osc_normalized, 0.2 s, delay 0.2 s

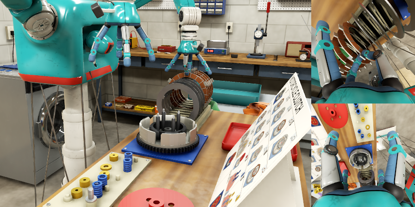R 382 -405 1150, -1 0 -100, -50 87 1, 126, tips 0 -73 123, 72 0 123, 0 72 123, -72 0 123. L 459 73 1038, 1 0 -100, -9 -100 0, 0, tips 0 5 122, 88 0 115, 0 -5 122, -87 0 116. Base. Camera 657 -1074 1242, -26 92 -28, 96 28 2

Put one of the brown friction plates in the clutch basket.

[0.000, 0.000, 0.000, 0.000, 0.000, 0.000, -1.00, 0.000, 0.000, 0.000, 0.000, 0.000, 0.000, 0.000, 0.000, 0.000, 0.000, 0.000, 0.000, 0.001, -0.001, 0.299, 0.000, 0.000, 0.000, 1.00, 0.000, 0.000, 0.000, -0.021, 0.000, 0.007, 0.000, 0.000, 0.000, 0.000, 0.000, 0.000, 0.000, 0.000, 0.000]
